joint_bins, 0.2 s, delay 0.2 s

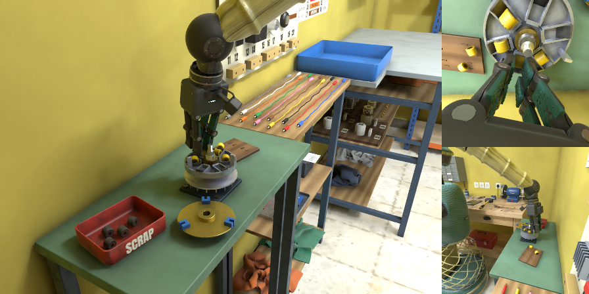R joints 149 17 19 101 -43 -51 67, 783 -219 940, 18 -11 -98, 54 84 0, 13. Torso joints 447. Camera 473 424 1294, 33 -83 -46, -93 -37 -1

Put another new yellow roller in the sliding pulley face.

128 128 128 128 128 128 128 52 128
